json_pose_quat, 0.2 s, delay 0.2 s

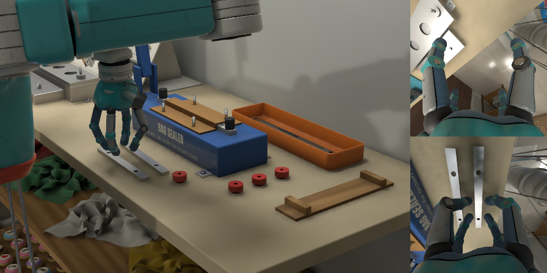R 333 -78 42, -1 0 -100, -64 77 1, 35, tips 0 -25 123, 24 0 123, 0 24 123, -24 0 123. L 339 336 190, 0 0 -100, 0 -100 0, 126, tips 0 73 123, 73 0 123, 0 -73 123, -73 0 123. Camera -275 -1090 495, 58 73 -35, 78 -63 -2
{"right": {"position": [0.333, -0.078, 0.042], "rotation": [0.002, 0.340, -0.941, -0.002], "gripper": 0.035, "thumb": [0.000, -0.025, 0.123], "index": [0.024, 0.000, 0.123], "middle": [0.000, 0.024, 0.123], "ring": [-0.024, 0.000, 0.123]}, "left": {"position": [0.339, 0.336, 0.190], "rotation": [0.000, -1.000, 0.000, 0.001], "gripper": 0.126, "thumb": [0.000, 0.073, 0.123], "index": [0.073, 0.000, 0.123], "middle": [0.000, -0.073, 0.123], "ring": [-0.073, 0.000, 0.123]}}

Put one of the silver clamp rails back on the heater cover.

{"right": {"position": [0.333, -0.079, 0.034], "gripper": 0.036, "thumb": [0.000, -0.025, 0.124], "index": [0.025, 0.000, 0.123], "middle": [0.000, 0.025, 0.124]}}
